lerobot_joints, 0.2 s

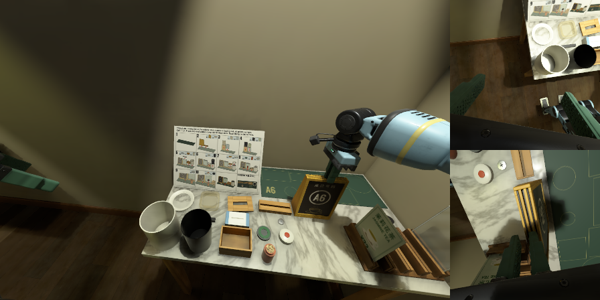R joints 112 37 -99 66 98 -90 -61, 586 -309 211, -12 0 -99, 99 0 -12, 13. L joints 145 98 -92 130 -78 94 -166, 343 421 393, 39 -15 -91, -35 -94 1, 110. Torso joints 460. Base. Camera 165 10 632, 78 9 -62, 12 -99 0
{"right_j1.pos": 112.1, "right_j2.pos": 37.0, "right_j3.pos": -98.8, "right_j4.pos": 66.1, "right_j5.pos": 97.8, "right_j6.pos": -90.1, "right_j7.pos": -61.4, "right_grip.pos": 12, "left_j1.pos": 144.9, "left_j2.pos": 98.5, "left_j3.pos": -91.9, "left_j4.pos": 129.7, "left_j5.pos": -77.8, "left_j6.pos": 94.0, "left_j7.pos": -165.9, "left_grip.pos": 100, "t1.pos": 460.4, "forward.pos": 0.0, "left.pos": 0.0, "turn_left.pos": 0.0}

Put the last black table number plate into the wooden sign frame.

{"right_j1.pos": 112.8, "right_j2.pos": 37.9, "right_j3.pos": -98.3, "right_j4.pos": 67.5, "right_j5.pos": 97.3, "right_j6.pos": -89.6, "right_j7.pos": -60.7, "right_grip.pos": 12, "left_j1.pos": 144.9, "left_j2.pos": 98.5, "left_j3.pos": -91.8, "left_j4.pos": 129.7, "left_j5.pos": -77.7, "left_j6.pos": 94.1, "left_j7.pos": -165.9, "left_grip.pos": 100, "t1.pos": 460.3, "forward.pos": -0.1, "left.pos": 0.0, "turn_left.pos": 0.0}
